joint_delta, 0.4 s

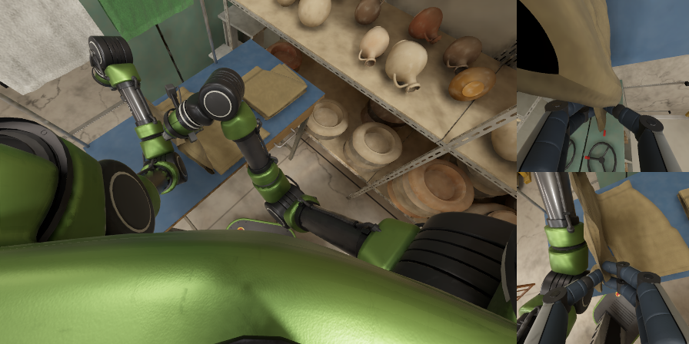R joints -53 27 120 43 -102 119, 344 267 1085, 26 44 -86, 68 -72 -16, 0, tips 0 -6 142, 12 8 145, -12 7 145. L joints 31 26 105 -37 -100 -94, 564 577 986, 46 20 -86, -52 85 -8, 0, tips 0 6 142, 12 -8 145, -12 -7 144. Torso joints 570. Base. Camera 88 12 1549, 35 5 -94, 16 -99 0

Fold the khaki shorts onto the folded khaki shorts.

R497499505500504503500t500517491i500486494m500486493 L503500504501499496500t500483491i500515493m500513494 B500500500
